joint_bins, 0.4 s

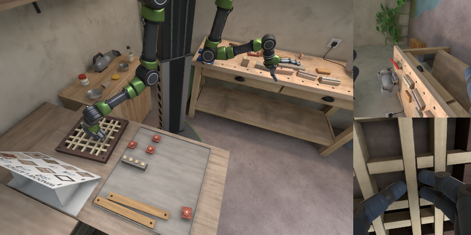R joints 77 4 79 -31 -66 -116, 135 -640 39, 5 9 -99, 68 73 10, 15, tips 0 -16 144, 12 16 146, -12 16 147. L joints 43 -14 132 0 -92 0, 402 520 317, 66 62 -42, -30 -28 -91, 126, tips 0 75 145, 12 -74 147, -12 -74 147. Torso joints 830. Base. Camera 835 -545 882, -56 35 -75, 49 87 4

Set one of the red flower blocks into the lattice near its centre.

128 127 136 130 122 124 38 128 126 129 128 128 128 128 128 128 128 128 128 128 128 128 255 128 128 128 128 128 128 128 128 128 128 128 128 128
